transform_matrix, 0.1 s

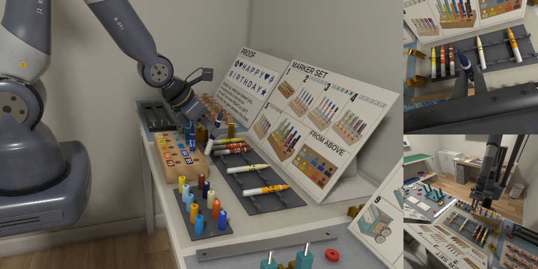R 492 32 131, 66 5 -75, 7 -100 0, 14. Base. Camera 247 -653 441, 27 87 -41, 96 -29 2
matrix: 0.750 0.068 0.658 0.492 0.048 -0.998 0.049 0.032 0.660 -0.005 -0.751 0.131; gripper: 0.014
base: 0.000 0.000 0.000

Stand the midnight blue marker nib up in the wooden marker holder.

matrix: 0.634 0.079 0.770 0.470 0.050 -0.997 0.061 0.031 0.772 0.000 -0.636 0.131; gripper: 0.000
